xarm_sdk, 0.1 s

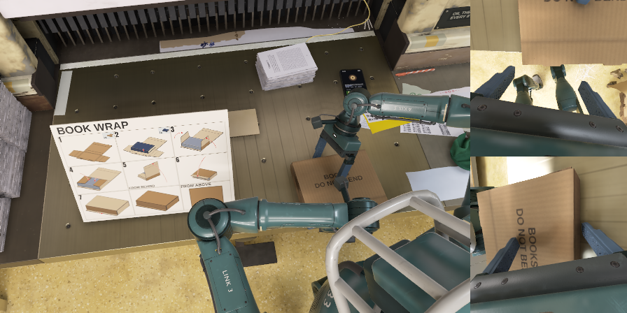R 413 -202 46, -30 46 -83, 91 -12 -39, 108. L 257 -103 92, 21 -7 -98, -53 -85 -5, 110. Base. Camera 103 246 1038, 42 -21 -88, -48 -87 -2
right.set_servo_cartesian([413.3, -201.6, 46.4, -154.7, -22.6, 72.0])
right.set_gripper_position(836)
left.set_servo_cartesian([257.4, -102.5, 92.3, -177.2, -12.3, -32.5])
left.set_gripper_position(849)
base.move(0.0, 0.0, 0.0)

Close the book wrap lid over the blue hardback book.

right.set_servo_cartesian([413.4, -201.1, 41.7, -155.9, -21.8, 71.8])
left.set_servo_cartesian([286.0, -95.2, 94.0, -175.6, -15.6, -41.2])
base.move(0.0, -0.1, 0.0)
